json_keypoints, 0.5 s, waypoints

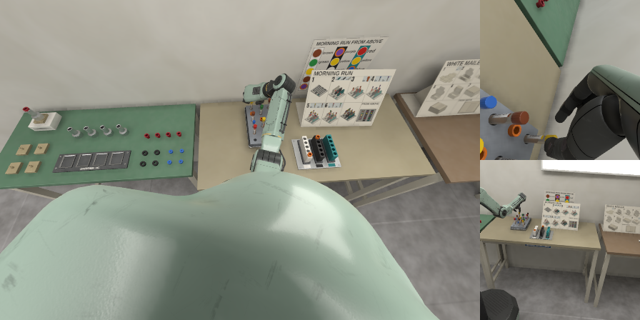R 733 264 142, 48 15 -87, -30 95 0, 14, tips 20 33 149, 21 80 150, 8 52 89, -13 48 80. Base. Camera 85 27 853, 39 19 -90, 44 -90 0
{"arm": {"points": [675.9, 245.6, 246.1, 738.1, 247.9, 142.1, 727.8, 280.3, 142.1], "thumb": [19.8, 32.8, 148.5], "index": [20.6, 79.6, 149.7], "middle": [8.3, 52.3, 89.4], "ring": [-13.5, 48.4, 79.7]}, "base": [0.0, 0.0, 0.000]}

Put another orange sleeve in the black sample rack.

{"arm": {"points": [675.4, 244.4, 160.6, 737.7, 246.1, 56.5, 727.0, 279.4, 56.6], "thumb": [20.0, 32.8, 148.5], "index": [20.4, 79.4, 149.7], "middle": [8.0, 52.8, 89.0], "ring": [-13.5, 48.6, 78.9]}}
